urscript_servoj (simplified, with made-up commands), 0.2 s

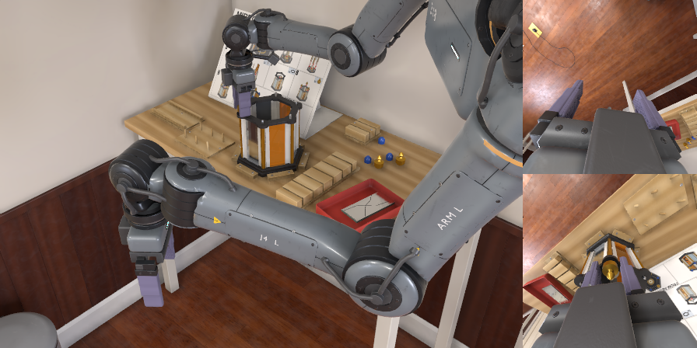R joints 18 23 44 59 -45 -86 -26, 418 -614 177, 0 -1 -100, 39 -92 1, 37. L joints 16 -6 -21 85 1 -103 21, 496 63 247, 0 0 -100, 0 -100 0, 94. Torso joints 656. Base. Camera 281 712 917, 6 -81 -58, -100 -5 -3
right: servoj([0.3086, 0.3959, 0.7625, 1.0289, -0.7849, -1.4967, -0.4515])
right: rq_move(155)
left: servoj([0.2866, -0.1113, -0.3698, 1.4877, 0.0137, -1.7945, 0.3720])
left: rq_move(0)
set_torso([0.656])
set_base([0.000, 0.000, 0.0000])

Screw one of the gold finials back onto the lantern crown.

right: servoj([0.3146, 0.4195, 0.7533, 0.9992, -0.8686, -1.4815, -0.4570])
right: rq_move(255)
set_base([0.000, 0.000, 0.0001])
